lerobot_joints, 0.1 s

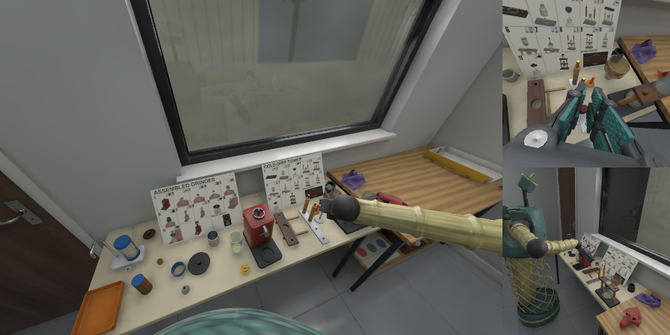R joints 94 51 70 128 37 66 86, 716 -148 238, 67 7 -74, 11 -99 0, 13. Torso joints 737. Base. Camera 133 24 840, 76 23 -60, 29 -96 0
{"j1.pos": 93.8, "j2.pos": 51.5, "j3.pos": 70.4, "j4.pos": 127.7, "j5.pos": 37.5, "j6.pos": 66.3, "j7.pos": 85.7, "grip.pos": 11, "t1.pos": 736.9, "forward.pos": 0.0, "left.pos": 0.0, "turn_left.pos": 0.0}

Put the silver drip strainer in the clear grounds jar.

{"j1.pos": 94.1, "j2.pos": 51.8, "j3.pos": 70.4, "j4.pos": 127.4, "j5.pos": 37.8, "j6.pos": 66.0, "j7.pos": 85.2, "grip.pos": 7, "t1.pos": 737.0, "forward.pos": 0.0, "left.pos": 0.0, "turn_left.pos": 0.0}
